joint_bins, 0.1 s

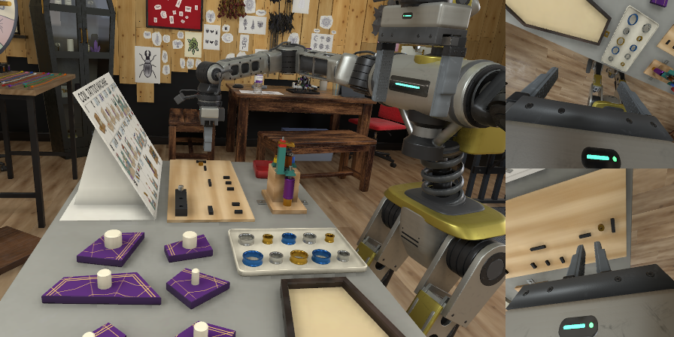R joints 104 72 -112 94 -86 81 -149, 430 -420 76, 0 1 -100, -19 -98 -1, 18. L joints 131 60 -95 114 123 -110 59, 328 251 319, 0 0 -100, 0 -100 0, 110. Torso joints 400. Base. Camera 728 706 383, -35 -89 -30, -94 35 7

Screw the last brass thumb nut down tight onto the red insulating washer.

124 127 128 120 129 125 121 42 128 128 128 128 128 128 128 255 128 128 128 128
